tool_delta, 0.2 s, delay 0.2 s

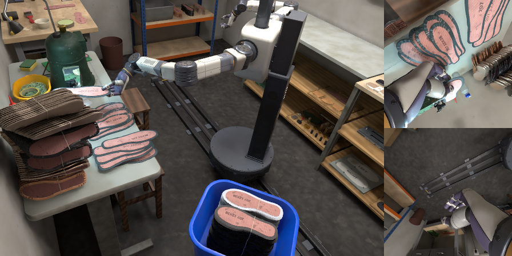R 284 821 2212, -72 31 62, 23 95 -20, 21, tips 15 29 125, 21 65 125, 4 65 125, -12 65 122, -28 67 109. L -368 799 1170, -74 -13 -66, 5 -99 14, 0, tips 15 -37 124, 21 -52 125, 4 -52 124, -13 -50 121, -28 -50 109. Base. Camera 1706, 4 65 76, 100 -6 0

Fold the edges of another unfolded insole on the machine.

R500500500t500500500i500500500m500500500l500500499 L491501495500500500500t500488496i499508497m500502499r500501500l500499500 B500500500
